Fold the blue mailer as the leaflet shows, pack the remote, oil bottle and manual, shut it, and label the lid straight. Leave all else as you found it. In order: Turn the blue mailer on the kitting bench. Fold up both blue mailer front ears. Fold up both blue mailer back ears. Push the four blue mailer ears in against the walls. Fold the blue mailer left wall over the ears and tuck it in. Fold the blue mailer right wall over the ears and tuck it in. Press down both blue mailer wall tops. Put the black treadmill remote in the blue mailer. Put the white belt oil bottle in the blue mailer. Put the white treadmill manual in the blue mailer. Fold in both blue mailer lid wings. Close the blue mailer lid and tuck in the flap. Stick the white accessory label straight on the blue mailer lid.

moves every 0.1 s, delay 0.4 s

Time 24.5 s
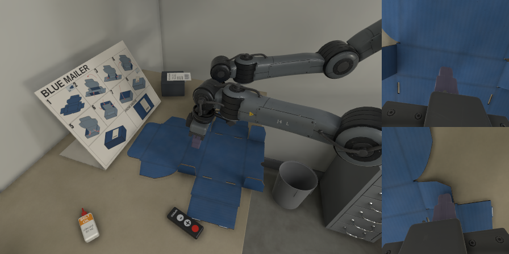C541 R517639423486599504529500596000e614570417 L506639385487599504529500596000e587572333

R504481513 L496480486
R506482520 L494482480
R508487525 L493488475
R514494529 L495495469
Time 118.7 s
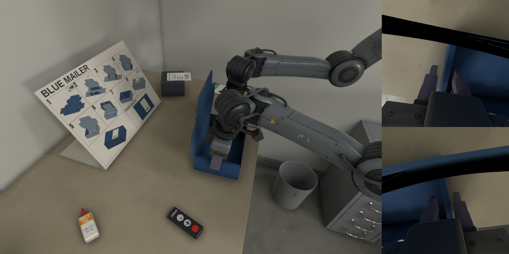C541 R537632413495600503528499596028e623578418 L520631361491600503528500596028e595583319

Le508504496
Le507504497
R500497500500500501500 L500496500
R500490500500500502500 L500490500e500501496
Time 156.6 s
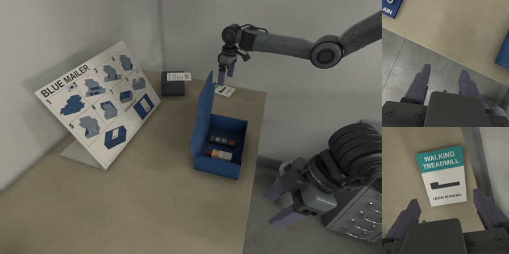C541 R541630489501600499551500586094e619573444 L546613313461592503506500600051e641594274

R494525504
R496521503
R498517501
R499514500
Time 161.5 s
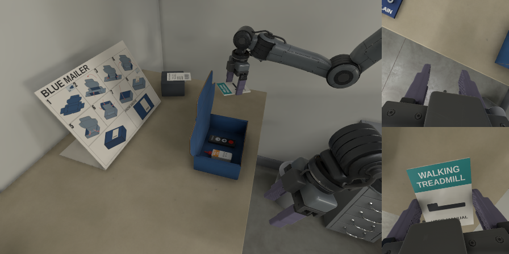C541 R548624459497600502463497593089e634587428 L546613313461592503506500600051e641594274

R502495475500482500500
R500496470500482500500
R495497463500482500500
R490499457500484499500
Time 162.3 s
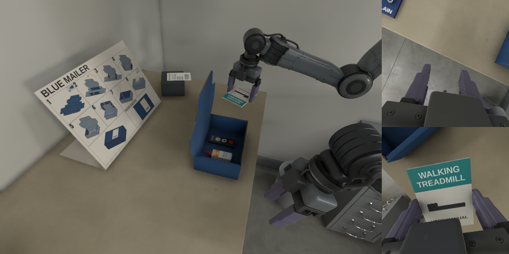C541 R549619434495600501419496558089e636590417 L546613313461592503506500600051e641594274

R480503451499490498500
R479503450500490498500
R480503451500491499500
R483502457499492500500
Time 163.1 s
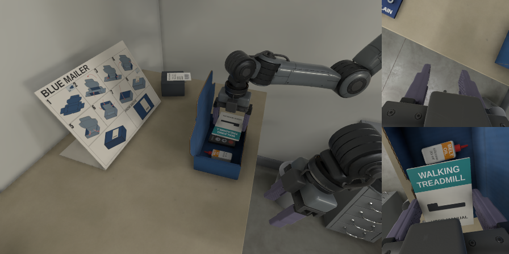C541 R532622390500600500405500530089e619579404 L546613313461592503506500600051e641594274

R499504501
R496514503
R495522505
R497525504
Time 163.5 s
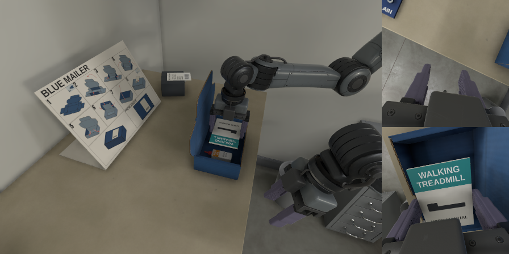C541 R531622386500600500404500528089e619578404 L546613313461592503506500600051e641594274

R499524501
R500520500
R500516500
R500513500
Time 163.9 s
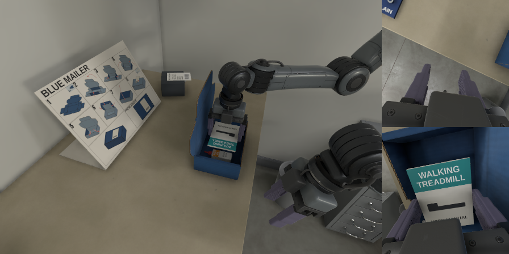C541 R529629388500600500404500528089e618577405 L546613313461592503506500600051e641594274

R500509500
R500504500
hold
hold
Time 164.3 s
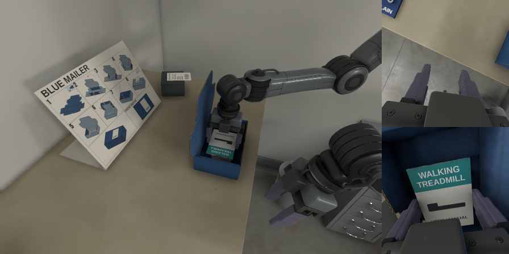C541 R529638388500600500404500528089e617577406 L546613313461592503506500600051e641594274

R500500500500500500505
hold
hold
hold
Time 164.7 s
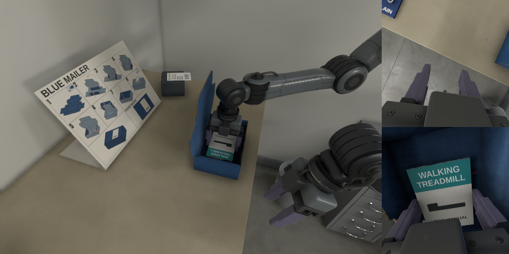C541 R529640388500600500404500528089e617577406 L546613313461592503506500600051e641594274

hold
R500493500
R500484500
R500485500
hold
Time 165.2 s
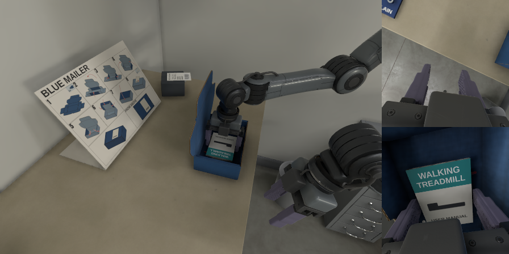C541 R529640388500600500404500528094e617577406 L546613313461592503506500600051e641594274

hold
hold
R500496500e501497498 L500497500e500497500
R500490500e501490498 L500490500e500490500
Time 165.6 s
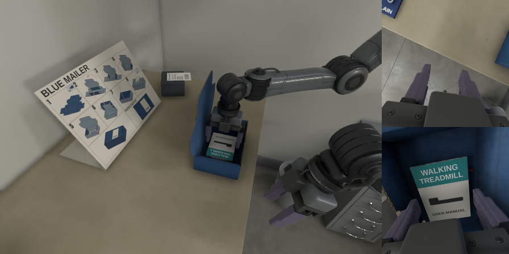C541 R529635388500600500404500528094e618577406 L546613313461592503506500600051e641594274

R500482499e500483499 L500482500e500483500
R499476500e500480500 L499476500e498479499
R499474500e500479500 L499474500e496479498
R500477500e500480500 L500477500e498479499
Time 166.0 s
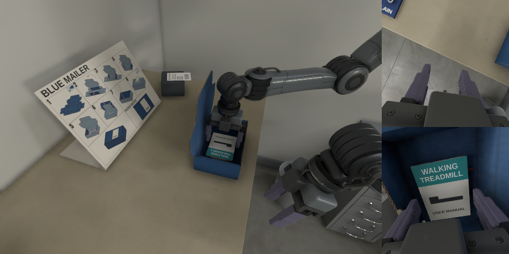C541 R529633388500600500404500528094e618576405 L546611313461592503506500600051e641592274

R501481500e500480500 L501481500e501480500
R501486501e500480501 L501485500e504481502
R500493501e500485501 L500492500e504486503
hold
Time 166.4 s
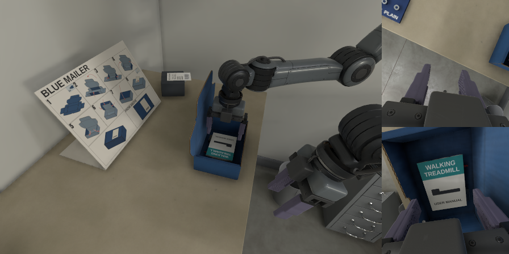C541 R529623387500600500404500528094e618567405 L546601313461592503506500600051e640583273

hold
hold
hold
R504488517498500504461 L495499507498508501504
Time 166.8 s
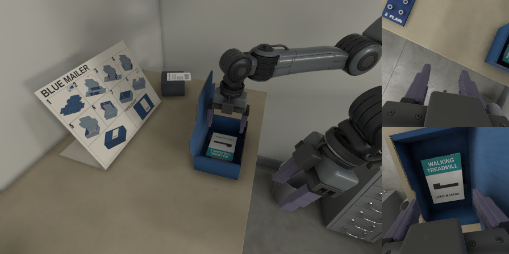C541 R529618388500600500404500528094e618560405 L546596313461592503506499600051e641577274

R508476534497499509500 L491499513496516501500
R510473543497499511500 L490500517496518501500
R509473541497499511500 L489500515496518501500
R509473540497499510500 L489499514496519502500
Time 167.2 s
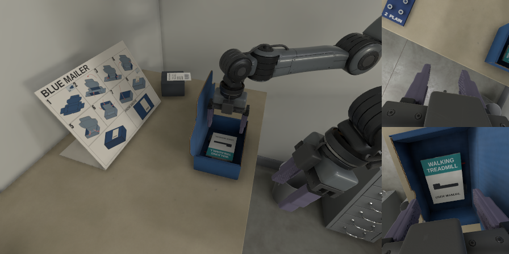C541 R530616390497600499404498528094e620563406 L545595313460592503511501599051e641578275

R508474540497499509500 L490499515496519502500
R505475540496500508500 L490499516496518501500
R498477537496500505500 L488498515496518501500
R482484527496500498500 L488499514496518502500
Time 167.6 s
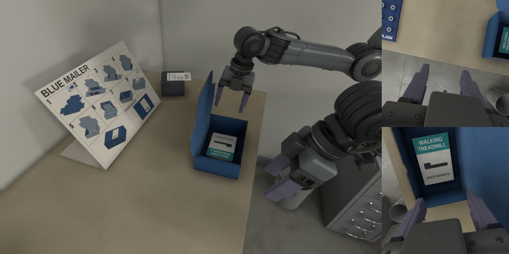C541 R534603409481598494405483527055e632570409 L540595320461591509539508592055e639580286

R470492517497500491500 L489499515496518502500
R477496508498500493500 L489499515496518501500
L489499515496518501500
R502502499 L492500514496518501500
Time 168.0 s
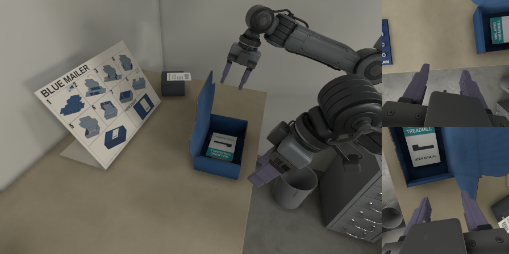C541 R534595423474596488406478528055e628568407 L536595326462592514560513579055e636580296

L491500514496519502500
L488499515497519502500
L489499515496518501500
L490499515496518501500
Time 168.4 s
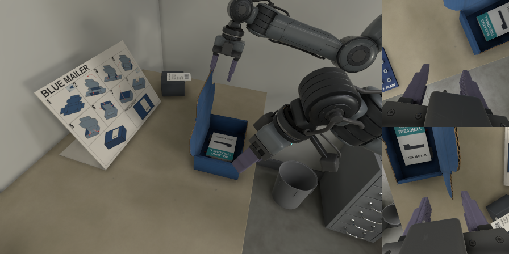C541 R526594426481597485405486528055e620563411 L531595334466592519582519555055e631579305

L489499515496518502500
L489499515496518502500
L490499514496518501500
L490499515496518501500
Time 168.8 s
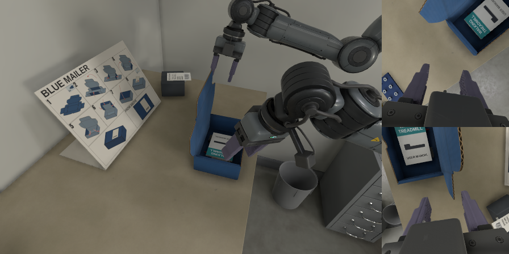C541 R526593426481597485405486528055e620563411 L526595340469592522592523531055e625577312

L488499516496518501500e482493506
L485499516496518500500e478491506
L481499516496517498500
L471498516496511493500
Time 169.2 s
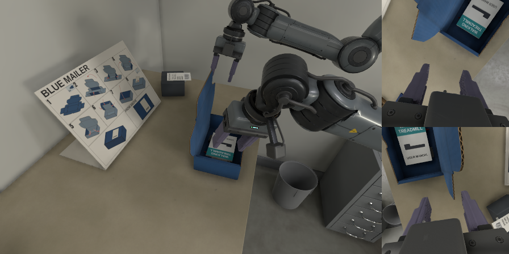C541 R526593426481597485405486528055e620563411 L521594347475593525596526499055e619574318

R499501500 L465499514496506490500
R497510499 L475507509497502493500
R497520497 L492519506
R499525496500500499500 L501526505
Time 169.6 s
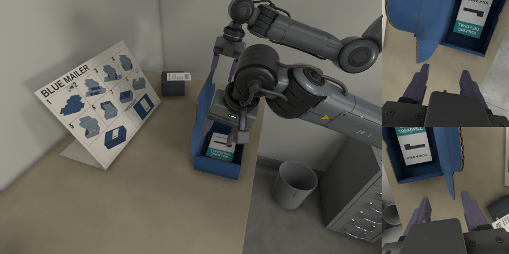C541 R526594426481597485405486528055e620563411 L512594355486596524594521474055e604567322

R497522497 L500523505
R496511498 L498512503
R499503499
hold
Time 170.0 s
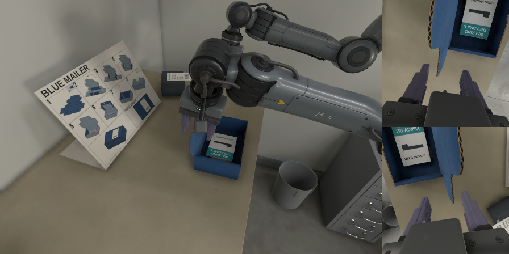C541 R525599425481597485405486528055e621564412 L505599358493597522595513472055e596561323

L500500500
R499500500500500500496 L499500500500500500496
R498500501500500499500 L499500500500500498500
R497500501499500497500 L498499500500500497500
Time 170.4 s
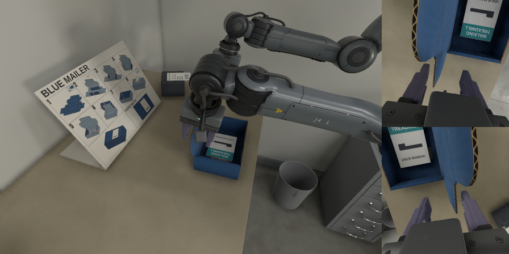C541 R524604424482597485405486528055e621564412 L505604359492597522595514472055e596561323

R497499501499499497500 L497499501499500497496
R497499501499499497500 L497500501499500497500
R499500501500500498496 L499500500499500498496
hold
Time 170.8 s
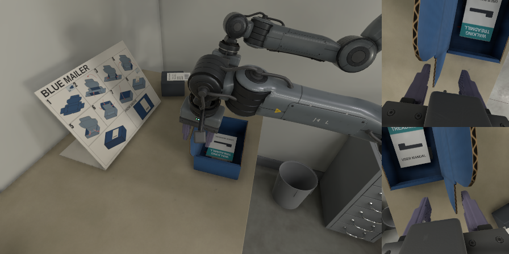C541 R524604425484597485405488528055e620563413 L505604359494597522595512472051e595560323

R501501500500500500496 L500500500500500500496
L500500500
R499500499500500500496 L500499500500500500496
hold
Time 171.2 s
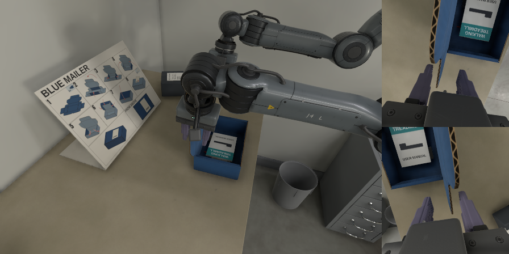C541 R523604425486598484404491528047e618561414 L504604359497598520596509472044e592558323

R500500500500500500496 L500500500500500500496
hold
R500500500500500500496 L500500500500500500496
R500500500
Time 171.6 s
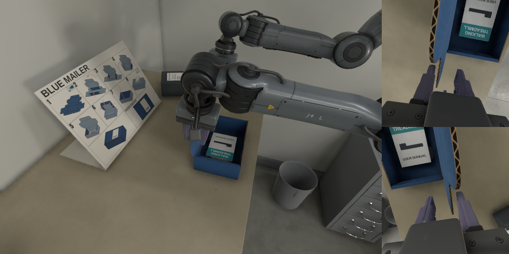C541 R523604425486598484404491527039e617561414 L504604359497598521596508472036e592558323

R500500500500500500496 L500500500500500500496
hold
R500500500500500500496 L500500500500500500496
hold
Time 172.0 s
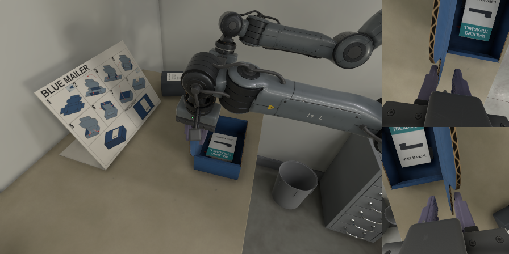C541 R523604425486598484404491527031e617561414 L504604359497598521596508472028e592558323

R500500500500500500496 L500500500500500500496
hold
R500500500500500500496 L500500500500500500496
hold
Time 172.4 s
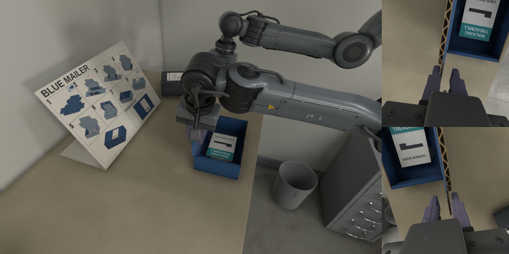C541 R523604425486598484404491527023e617561414 L504604359497598521596508472020e592558323

R500500500500500500496 L500500500500500500497
hold
R500500500500500500497 L500500500500500500497
hold
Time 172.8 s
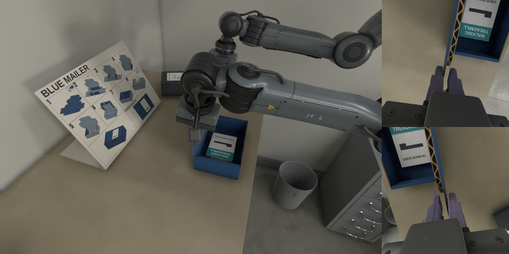C541 R523604425486598484404491527015e617561414 L504604359497598521596508472012e592558323

R500500500500500500497
hold
L500500500500500500497
hold
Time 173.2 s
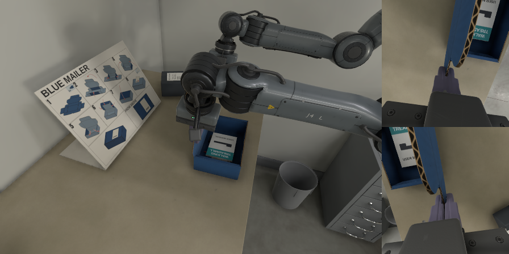C541 R523604425486598484404491527006e617561414 L504604359498598520596508472002e592558323

hold
R503500499499508502505 L503501500502492501505
R506501498499516503500 L506501499503484502500
R509502497499518503500 L509502498503482502500
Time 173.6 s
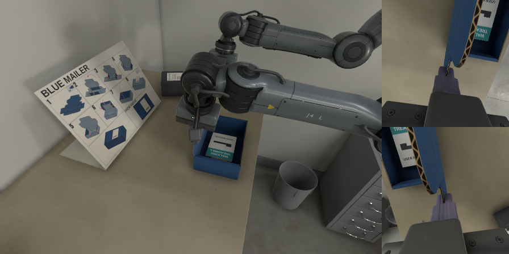C541 R523604425487598484404491527002e617561414 L504604359498598520596508472002e592558323

R507501497498518503500 L508502499503482502500
R506501497498518503500 L507502499503482501500
R506501496498518503500 L507502500503482501500
R506501496498518503500 L508502500503482501500
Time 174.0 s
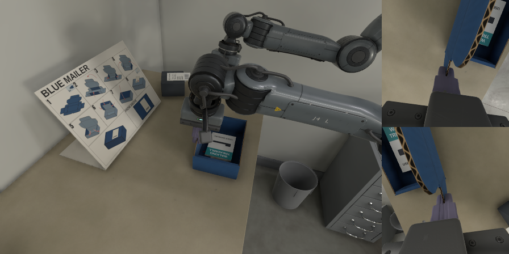C541 R525604424480597486411488545002e623565412 L506604359491597522599511491002e598562322

R506502496498518503500 L508502500503483501500
R505501495498518502500 L507502501503483501500
R505501495497518501500 L506502501503482500500
R504501495497517501500 L506501502503482499500
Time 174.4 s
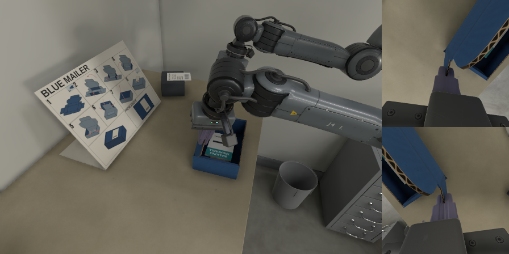C541 R528605423472596490428486568002e630569411 L509605359482596523597514519002e605567321

R503501495497517501500 L506501502503482499500
R502501495497518501500 L505501503503482499500
R502501495497518500500 L504501503503482499500
R502501495497518500500e500500503 L504501504503483499500
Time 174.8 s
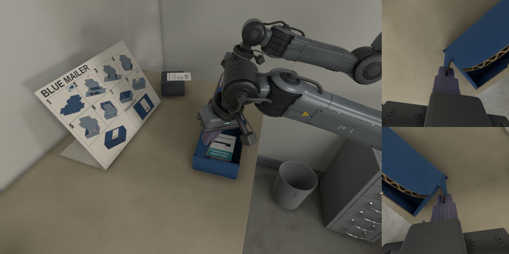C541 R530605420467594495449487585002e636572411 L512605359475594522588513545002e609570319

R501500495497518501500 L504501504503483499500
R501500494497517501500 L504501504503483499500
R500500495497517501500 L504501505503482499500e498499502
R500500494497518501500 L504501505503482499500
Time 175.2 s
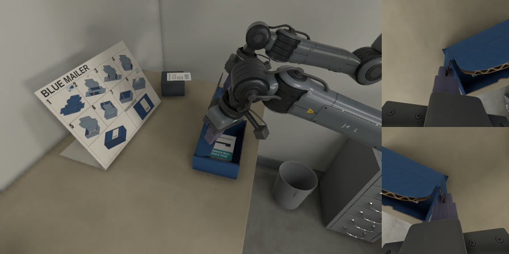C541 R531605418465594500475491597002e637573413 L514605361471594518572509568002e611571317

R500500494497518501500 L503501505503483499500
R499500494497517501500 L503501505503483499500
R499500495496517501500 L502500505503482499500
R499500495496518501500 L502500506503482499500
